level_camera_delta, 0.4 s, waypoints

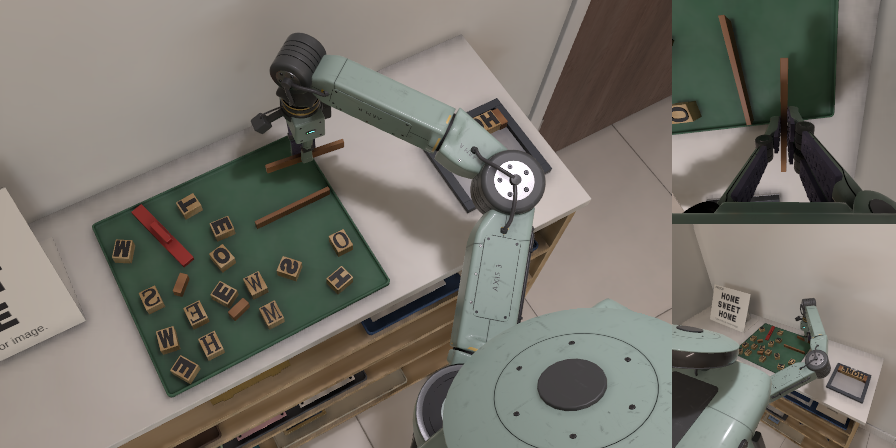R -64 1147 732, 0 100 1, -37 -1 93, 7. Base. Camera 1226, -1 89 45, 100 1 0

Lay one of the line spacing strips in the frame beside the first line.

R650500520499507500493 B500500500
